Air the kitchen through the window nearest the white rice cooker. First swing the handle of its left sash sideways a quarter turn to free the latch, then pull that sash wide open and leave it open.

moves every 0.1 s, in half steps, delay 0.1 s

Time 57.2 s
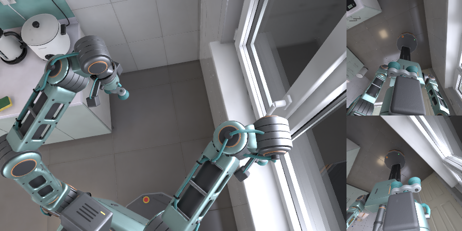C569 R539680286501600501590500457040e485661237 L445672333501600500590499457040e387660285

hold
R504508501498506496500
R513520504495514490500
R521538506492524482500
R529556508491534475500
R531570508489544465500
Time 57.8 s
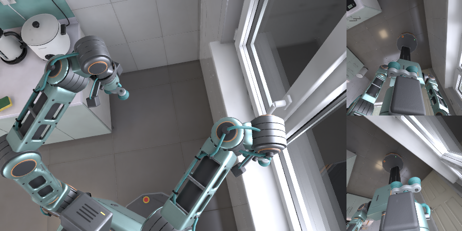C569 R543686287510599496583489445040e484661239 L445672333501600500590499457040e387660285

R530576503490548455500
R526574502494546451500e525492479
R520566499498542446500e512492478
R517560500504536443500e505496489
R514552502510530443500
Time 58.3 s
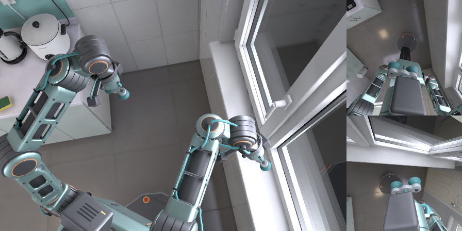C569 R550706288546586479541458419040e487661238 L445672333501600500590499457040e387660285

R513546510514524444500
R515540514518518443500
R518534519522510444500
R518530525527502445500
R518526531531492447500
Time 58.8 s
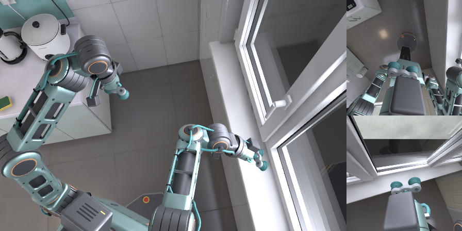C569 R555717291581555479503461408040e487662241 L445672333501600500590499457040e387660285

R519522538534484452500
R520518546537478458500
R519518553540470463500e511514532
R514518555539466471500e523512528
R509518552536464479500e523512525
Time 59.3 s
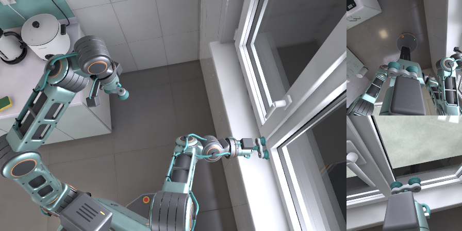C569 R560723303597520509511491401040e486666250 L445672333501600500590499457040e387660285

R505514541529468486500
R501508528521476492500
R498504517511484497500
hold
hold
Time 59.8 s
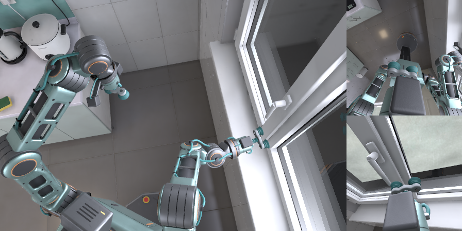C569 R561726312594507533533509406040e490668254 L445672333501600500590499457040e387660285

hold
R516504507501502499500
R532508513501504499500
R547514523500506497500
R556518528499506499500
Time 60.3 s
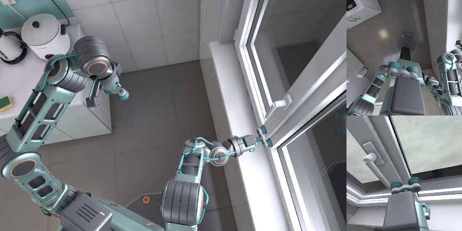C569 R565727314595506531531509405040e493670257 L445672333501600500590499457040e387660285

R555518530500506500500
R543516530501506499500
R521514536501504499500
R500514547500502500500
R490508551500502500500
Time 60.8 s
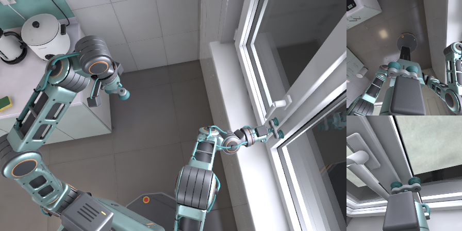C569 R576732323596505527526509404040e500677266 L445672333501600500590499457040e387660285

R487502554500502500500
R484496567500500500500
R478490581500502500500
R470480590
R469470589501502499500
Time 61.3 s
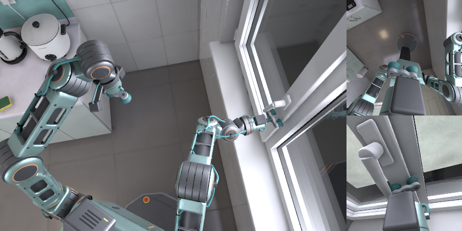C569 R576732333597506524524509403040e499684273 L447671330500600501590500457040e387660285

R471462580
R472460570500502500500
R475454564
R476448563499502499500
R479442560
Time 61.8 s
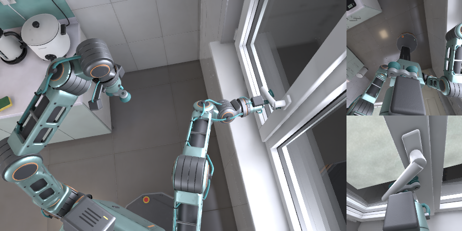C569 R574722348597505523522509403040e495689279 L446671330500600501590500457040e387660285

R483438556500502500500
R486438541e506506505
R489440526e514502500
R493444513e508498497
R496450502
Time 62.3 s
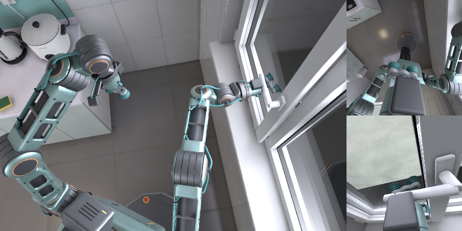C569 R572712357597505523523507403040e497691280 L445672333501600500590499457040e387660285

R499456499
hold
hold
hold
R467458500500508508500
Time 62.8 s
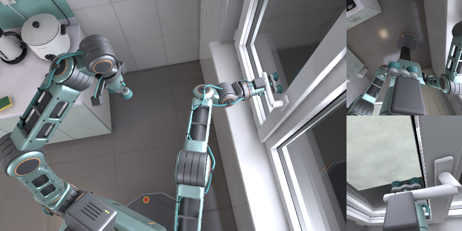C569 R574711357597502524523508403040e497691280 L447672333500600500590500457040e387660285

R455460501500510508500
R442466503499512510500
R499494499500498500500
L482500502
hold
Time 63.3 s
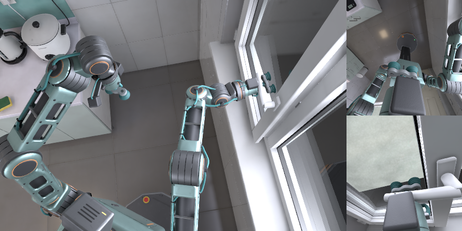C569 R570711357597499523524508403040e494692281 L444672333501600500590499457040e387659285

hold
R505494494 L508500497
R501494493 L500498497
Re515498495
Re524498495
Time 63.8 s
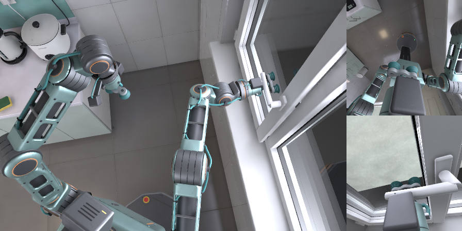C569 R572711357598502522522508403040e496692281 L446672333501600500590499457040e387659285

R491492497 L496498496
R486492498499502504500e501500501
R474490498499506507500e493504504
R463488501499508510500
R456486503500508511500
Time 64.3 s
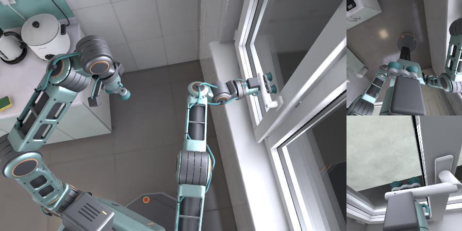C569 R568712356598506519518508402040e497693282 L446672333501600500590500457040e387659285

R452484504500508508500
R455482504499508507500 L493500502
R461482507499508507500 L493500502
R469480507
hold
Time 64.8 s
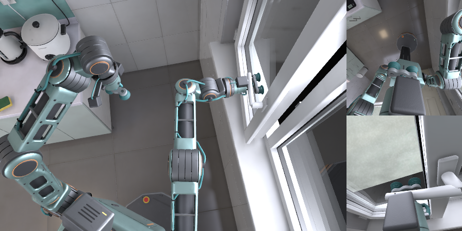C569 R559712357599509515514508401040e492695284 L446672332501600500590500457040e387659285

R492480503
R499480501
hold
R496486502 L497502503
R492502500497502509500 L503504503500504497500
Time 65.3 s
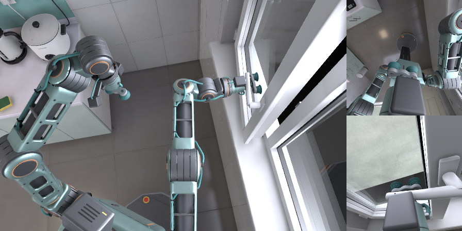C569 R558712357599508515514509401040e491696284 L446672332501600500590500457040e387659285

R489520498498500511500 L510510504498508496500
R484538493496496513500e497486489 L521516506496514493500
R480542484496492510500e491470475 L538524509495518490500
R468532467495486509500 L553532511495524487500
R463520449493484510500 L564538508495530482500
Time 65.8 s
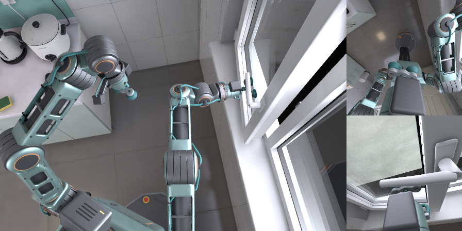C569 R553719355597515520519507402040e491692281 L452676335507600497584493447040e388661289

R467510433492486512500 L572544508494534478500
R475504421490488513500e510430422 L577550509492538473500
R488500414490490513500e502430414 L581552510493540469500
R497498407492492514500e511434406 L585552509495538468500
R500494401491492516500 L588550503496538466500
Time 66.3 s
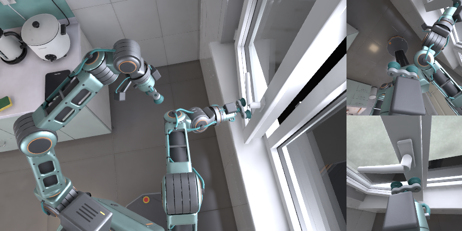C569 R547721335592526530531503405040e492673262 L473689337526595486557472423040e393666301

R506484406491490516500 L586548499498536465500
R513468419491484516500e562458385 L585546495497536462500
R519454436492480517500e581472376 L583542493499534460500
R525438450492474520500e617494374 L585540495500530456500
R533428459494470521500e652526385 L583538496502528455500
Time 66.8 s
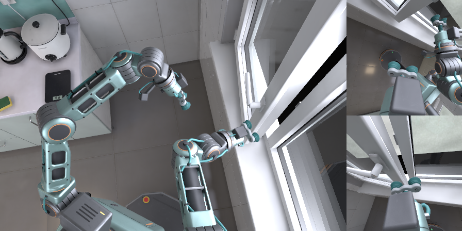C569 R549714313581542541544501410040e505660232 L496702336550582471517458411040e401675312

R537422461494470521500e656552402 L583536496503526453500
R541420459495470520500e625560423 L582534498506522450500
R540422463495472520500e589554441 L576528501508516447500
R529432469495476517500e557540463 L569524505510510446500
R515450478496482510500e531524479 L564522511511506444500
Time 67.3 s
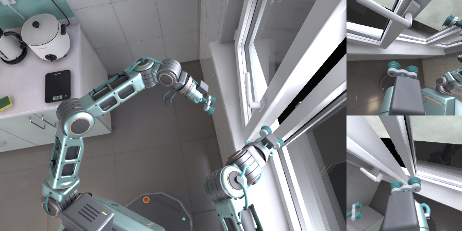C569 R559693302557558558567508426040e539672206 L518711335574555462480463409040e410684319

R508470488497488506500e514512488 L560520521514498444500
R506486497e506504497 L556520531518490446500
L549520541521482448500
R500500500 L540522551523474455500
L529522557523470461500
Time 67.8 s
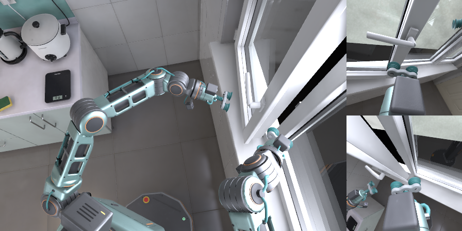C569 R561687300550562561572510431040e544675203 L533716343595518473475490404040e417692322

L514522555520470470500
L506522549516472480500
L501518540512478490500
L499512524507484496500
L499504510503492497500
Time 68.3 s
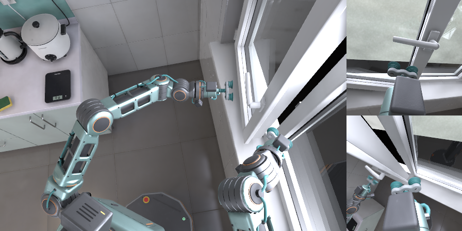C569 R561687300550562561572510431040e543675203 L537722355600500498498508400040e421697324

hold
hold
hold
L513500501
L528498499
L547496497
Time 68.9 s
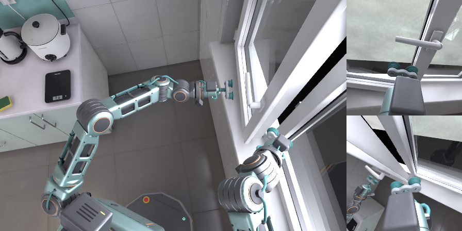C569 R561687300550562561572510431040e543675203 L537722356600499500500509400040e422697323

L559494495
L564494497
L562490498
L548482499
L534474499
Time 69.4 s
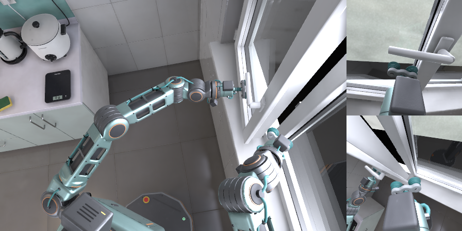C569 R561687300550562561572510431040e543675203 L554720356600500500500508400040e435710321

L517466500501498499500
L506462500
L500464500
L499470499
L500484500
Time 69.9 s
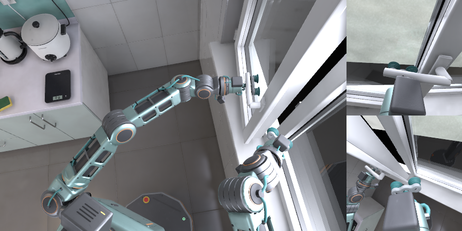C569 R561687300550562561572510431040e543675203 L558712355600499500500509400040e437711319

hold
hold
L494490500
L492490500
L480490501500504503500
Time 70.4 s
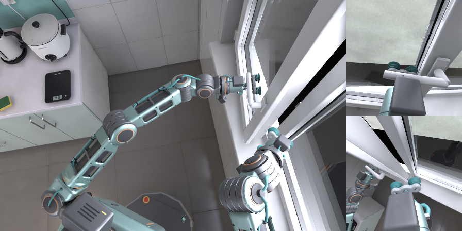C569 R561687300550562561572510431040e543675203 L558711355600499501501509400040e437711319

L466490504500506503500
L446488507499508501500
L430488511499510501500
L418488514501512501500
L414490518501512501500
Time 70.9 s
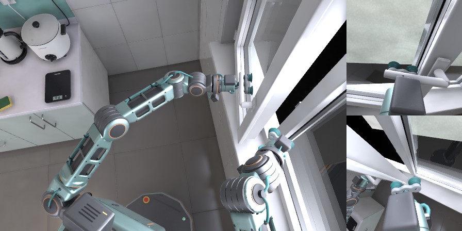C569 R562687300550562561572510431040e543675203 L548711356600499494494508401040e427702323

L420490521500510503500
L428490520500510503500
L442492517500510503500
L461498512500508503500
L478516506
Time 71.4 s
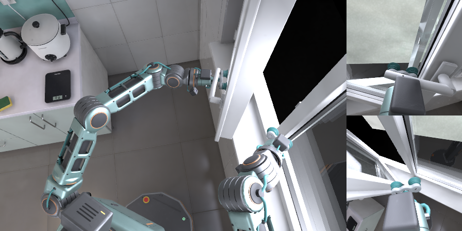C569 R561687300550562561572510431040e543675203 L530711361599498487488509401040e417699328

L489536500
L486544498499504504500
R501500501 L474538498497506503500
L455530498497508500500
L439522492496510499500
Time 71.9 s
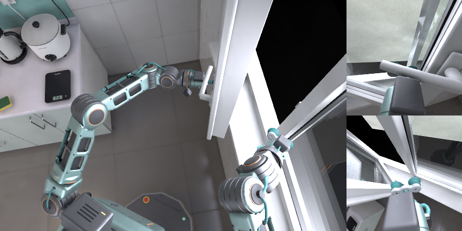C569 R561687300550562561572510431040e543675203 L525718361599499484484508402040e413700331

L446514476496508499500
L459510459497506500500
R501500496 L471510434497506500500
L479508414496506499500e478462479
L480506404496508499500
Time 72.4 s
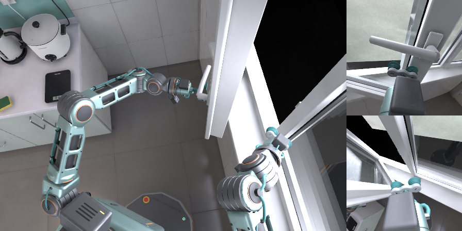C569 R560687300550562561572510431040e543675203 L512723353597498478478505403040e405694330

L476506403496508499500
L475506407496506499500
L478506419494506500500
L485506437
L492504456
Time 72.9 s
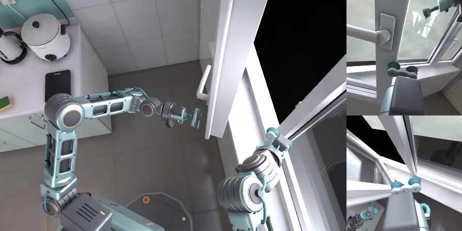C569 R560687300550562561572510431040e543675203 L505725326596496472472500404040e401683322

L497500480500502500500
L498500493
hold
L499500501
hold
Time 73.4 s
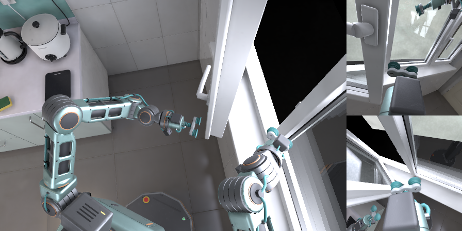C569 R561687300550562561572510431040e543675203 L505726322596496472472500404040e401682321

hold
L508504497500494497500
L518508492498488493500
L532512489498478490500
L548516487498470487500
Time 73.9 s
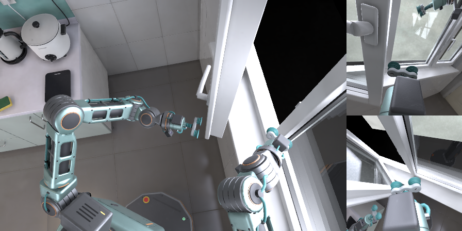C569 R560687300550562561572510431040e543675203 L507727321597492478478500403040e404684321

L562518487500466486500
L572516488501464484500
L578516491502464486500
L580516491502464486500
R500500500 L573514495501464484500
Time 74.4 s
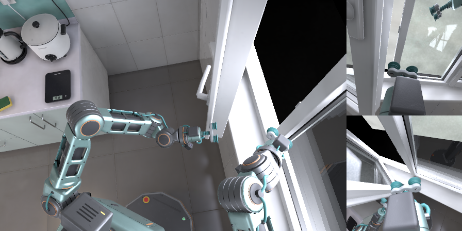C569 R561687300550562561572510431040e543675203 L526731318597479508509502400040e423691317

L568514501501464487500
L557514515500464494500
L548512531496464502500
L538508547495464506500e504576551
L533508561493464510500
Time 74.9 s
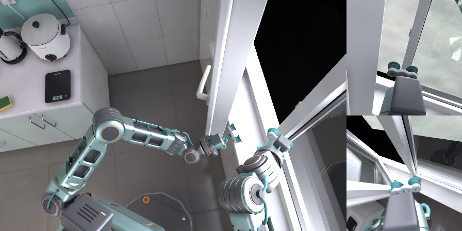C569 R561687300550562561572510431040e543675203 L541734320589473536537500407040e431702319

L529510566493464513500
L523508563495464511500
L509508549495472509500
L490504537495480506500
L466502531496484504500
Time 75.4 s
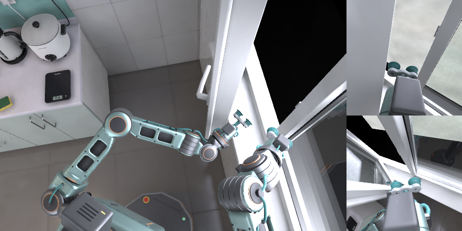C569 R561687300550562561572510431040e543676203 L548737336575483565565500424040e434722327

L444500530497486503500
L430500533499488501500
L425500536499488501500
L422502542496486502500
L421502549496484502500
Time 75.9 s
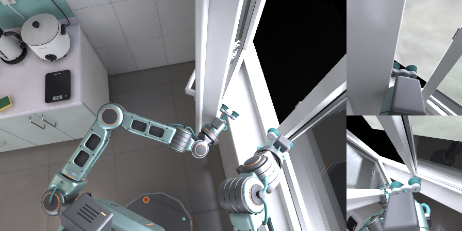C569 R561687300550561561572510431040e543676203 L533737343567487573574500432040e425724335

L418502560496482502500
L414502562496482502500
L411502565496480502500
L410502569497478503500
L416502572497478503500
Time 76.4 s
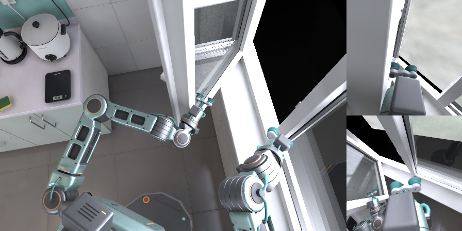C569 R561687300550562561572510431040e543676203 L511737359554491584584499446040e408732346

L419502577494476503500
L426502584493476502500
L430504585494476500500
L436502583496476502500
L441502577496478502500
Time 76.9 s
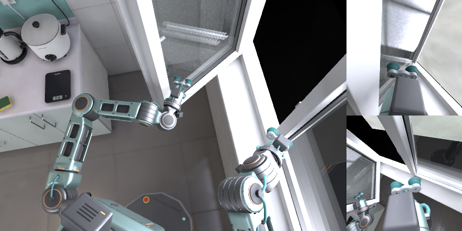C569 R561687300550562561572510431040e543676203 L489738380535496594594499465040e393742351

L448500569496480502500
L452500565496482502500
L458500559496484502500
L463502553497486500500
L467502549497488500500
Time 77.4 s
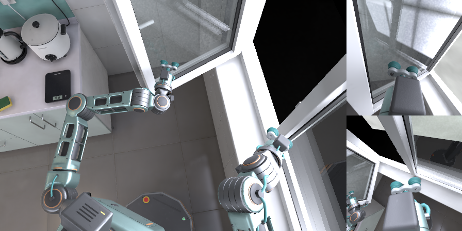C569 R561687300550562561572510431040e543676203 L476738399518501598598500482040e386744352

L472500542497490500500e487504502
L476498537497490500500
L481500532497492500500
L489500517
L496500504500498500500
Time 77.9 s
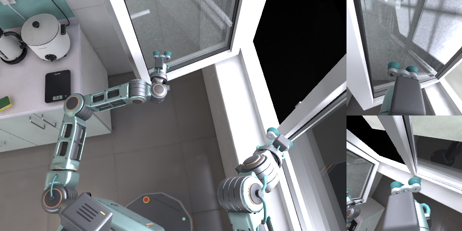C569 R561687300550561561572510431040e543675203 L468738411508504600600499492040e384744352

hold
L501500499
L503500497
L507500487
L512500473
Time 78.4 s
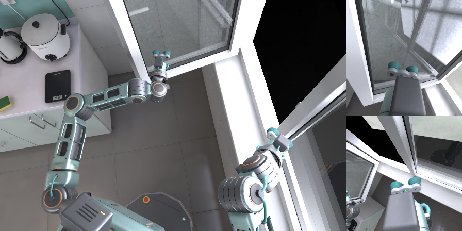C569 R561687300550562561572510431040e543675203 L468738411507504600600499493040e384744352

L521498451
L529496431
L532498426
L532498428
L525498444
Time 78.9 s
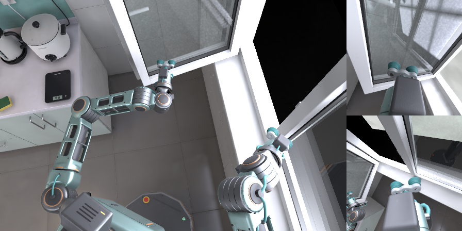C569 R561687300550562561572510431040e543675203 L474738397507504600600499493040e390750351

L515498464
L507500481
hold
hold
hold
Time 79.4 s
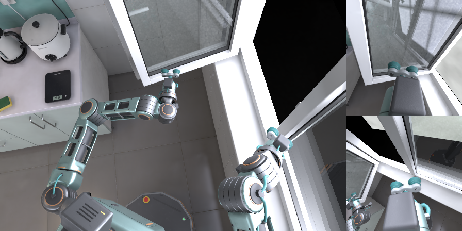C569 R561687300550562561572510431040e543675203 L478738388507504600600499493040e396754350

hold
hold
hold
hold
hold
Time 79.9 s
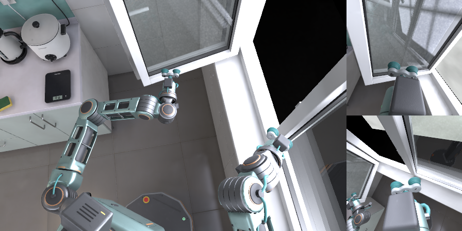C569 R561687300550562561572510431040e543675203 L478738388507504600600499493040e396754350

hold
hold
hold
hold
hold
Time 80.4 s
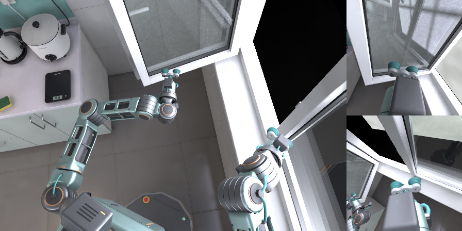C569 R561687300550562561572510431040e543675203 L478738388507504600600499493040e396754350

done
